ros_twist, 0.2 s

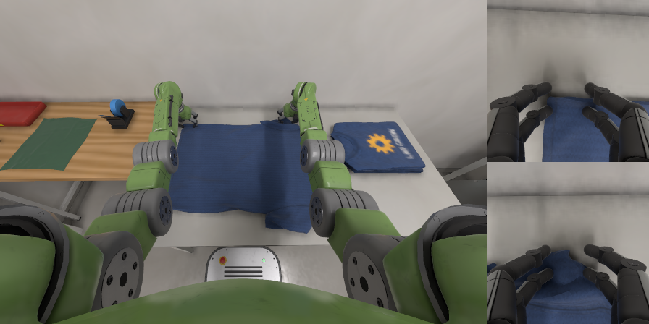R 778 -234 25, 41 1 -91, 3 -100 0, 43, tips 19 -29 147, 18 29 146, -18 29 146, -18 -29 147. L 750 288 22, 32 1 -95, 3 -100 0, 42, tips 19 29 147, 18 -29 147, -18 -29 147, -18 29 147. Base. Head 0 58. Camera 103 0 677, 53 0 -85, 0 -100 0

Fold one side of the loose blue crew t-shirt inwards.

right_twist: {linear: {x: 0.005, y: 0.001, z: -0.011}, angular: {x: 0.00, y: 0.00, z: 0.00}}
right_gripper: {position: 0.043}
right_thumb: {thumb_x: 0.000, thumb_y: 0.000, thumb_z: 0.000}
right_index: {index_x: 0.000, index_y: 0.000, index_z: 0.000}
right_middle: {middle_x: 0.000, middle_y: 0.000, middle_z: 0.000}
right_ring: {ring_x: 0.000, ring_y: 0.000, ring_z: 0.000}
left_twist: {linear: {x: 0.000, y: 0.000, z: 0.000}, angular: {x: 0.00, y: 0.00, z: 0.00}}
left_gripper: {position: 0.043}
left_thumb: {thumb_x: 0.000, thumb_y: 0.000, thumb_z: 0.000}
left_index: {index_x: 0.000, index_y: 0.000, index_z: 0.000}
left_middle: {middle_x: 0.000, middle_y: 0.000, middle_z: 0.000}
left_ring: {ring_x: 0.000, ring_y: 0.000, ring_z: 0.000}
cmd_vel: {linear: {x: 0.000, y: 0.000}, angular: {z: 0.00}}
head: {pan: 0.00, tilt: 0.00}
